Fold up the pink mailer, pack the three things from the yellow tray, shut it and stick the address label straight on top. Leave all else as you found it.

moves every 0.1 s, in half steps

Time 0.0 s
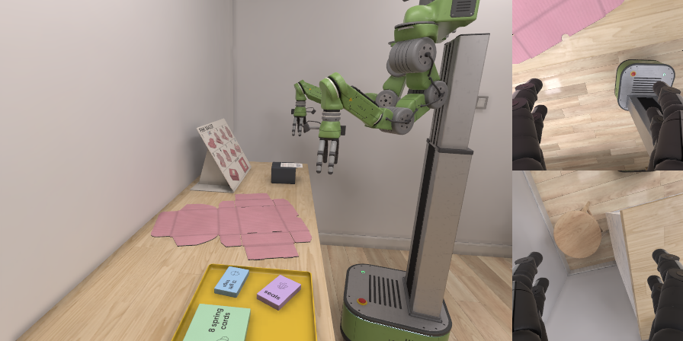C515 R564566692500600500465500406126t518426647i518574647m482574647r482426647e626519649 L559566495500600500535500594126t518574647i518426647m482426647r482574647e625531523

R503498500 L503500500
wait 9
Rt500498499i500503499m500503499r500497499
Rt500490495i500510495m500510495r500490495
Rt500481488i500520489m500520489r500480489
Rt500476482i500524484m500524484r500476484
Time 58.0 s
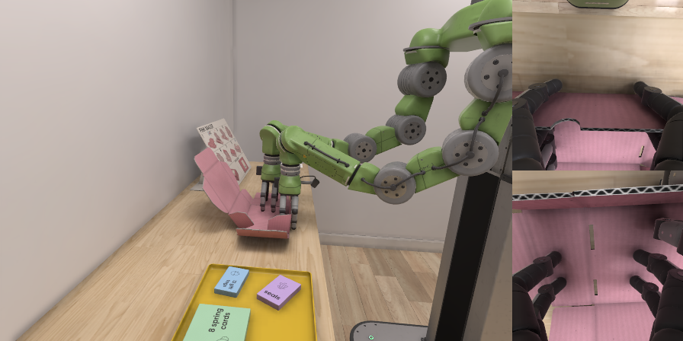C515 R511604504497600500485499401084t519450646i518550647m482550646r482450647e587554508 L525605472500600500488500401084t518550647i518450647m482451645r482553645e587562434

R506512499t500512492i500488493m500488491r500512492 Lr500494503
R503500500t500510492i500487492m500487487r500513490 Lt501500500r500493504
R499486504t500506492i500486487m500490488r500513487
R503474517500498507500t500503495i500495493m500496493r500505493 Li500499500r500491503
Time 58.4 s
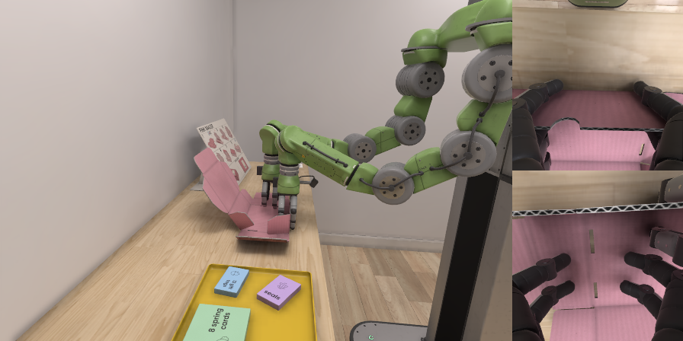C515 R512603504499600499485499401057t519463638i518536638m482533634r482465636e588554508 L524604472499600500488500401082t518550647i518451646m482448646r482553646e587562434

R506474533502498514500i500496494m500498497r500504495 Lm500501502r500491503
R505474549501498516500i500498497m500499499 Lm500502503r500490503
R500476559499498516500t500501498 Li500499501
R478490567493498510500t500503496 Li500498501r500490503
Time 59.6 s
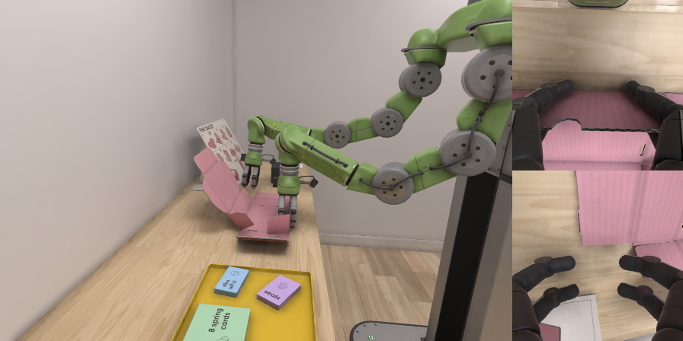C515 R491602540486598483489481402045t519469631i518531630m482531631r482470630e572543529 L524605472499600501488501401063t519542647i518462646m482449645r482554645e587562434

R447514502508500499500 Lt500505500i500493500m500506501r500491502
R474522489 Li500494500m500505502r500492502
R501528474 Lt500503500i500495500m500504502
R529524472499500502500 Li500496500r500493502
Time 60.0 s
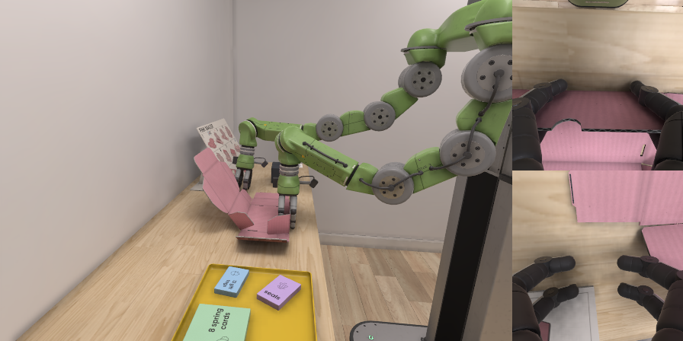C515 R485605539487598486489485402042t519469631i518527629m482531631r482469630e567539528 L524605472500600500488500401075t519546647i518455647m482449645r482555644e587562434

R552518471493500503500i500504502 Lt500502500i500497500m500503502
R559506475491500503500i500502501 Lr500494503
R562504475489498502500 Li500498500m500503502
R561506465490498500500 Lt500501500
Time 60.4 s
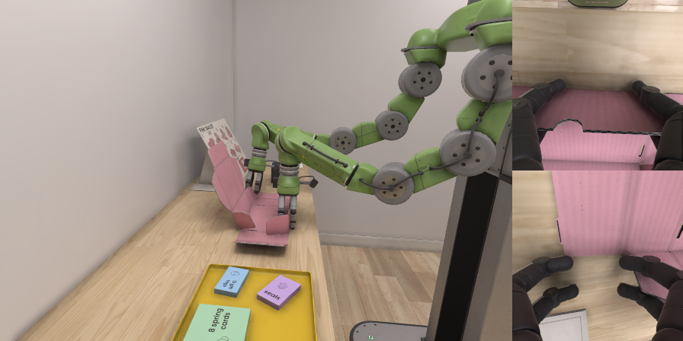C515 R495606534484597481490480403048t519467632i518531631m482530631r482469630e581551526 L524605472500600501487500401078t519548647i518454647m482449645r482555644e587562434

R558506452493500500500t500504498 Lt500502500i500494500m500501503
R550510435494502498500t500509497 Li500491499r500492503
R538512421t501512496i500509503 Li500486499r500490503
R496502499500500500500t501517495i500503500 L496502499500500500500i500483498r500488503
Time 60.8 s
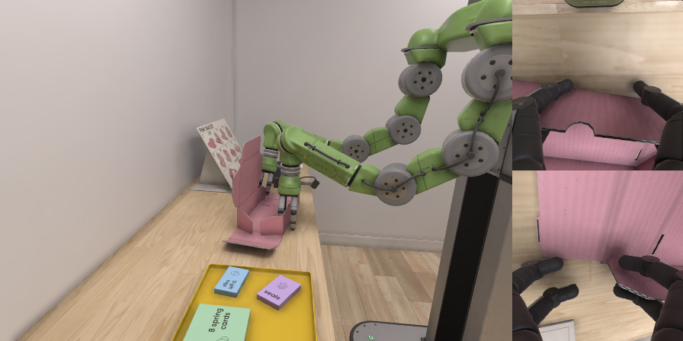C515 R506605527480596479494478403060t517454634i518531631m482524630r482469630e591558522 L524605471499600501482501402068t519550647i518465647m482456645r482558645e588563433

R485504514t502522494m500509500 L494504501i500476498m500493503r500485503
Rt501513496i500499500m500508500 Li500481497m500495501r500487502
Rt500499501 Li500489498m500499499r500494501
Rt500495502 Li500494499
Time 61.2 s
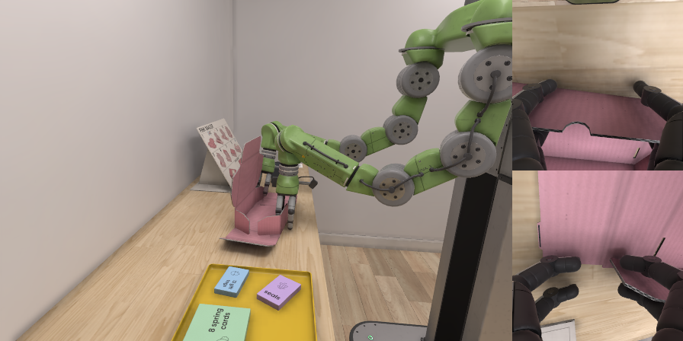C515 R503606529481596479493477403040t519475628i518531631m482532631r482469630e589557523 L522604471498600501482500402091t519550647i518443645m482449647r482548647e588563433

Rt499494502 Li500498500m500501499
Li500501500
R500500497 Li500503500m500501500r500498501
R503498509t500499501i500501500 Li500504501
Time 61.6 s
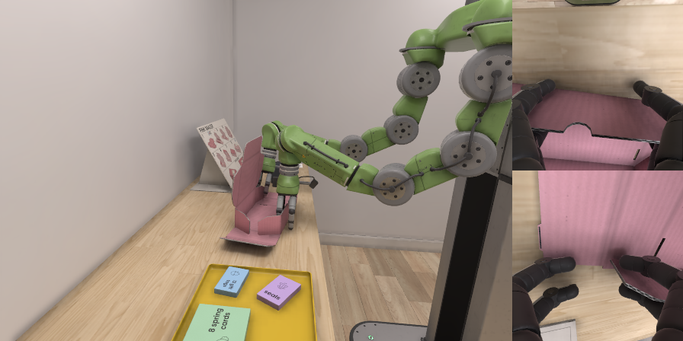C515 R504605529481596479493478403045t518470630i518531631m482532631r482469630e589557523 L523604471498600500482500402091t519550647i518442645m482449647r482548647e588563433

R509496526 Li500505501r500499501
R512494542r500499500 Li500505501
R513494555 Li500506501
R503492551502506497500m500499500 Li500506500r500499500
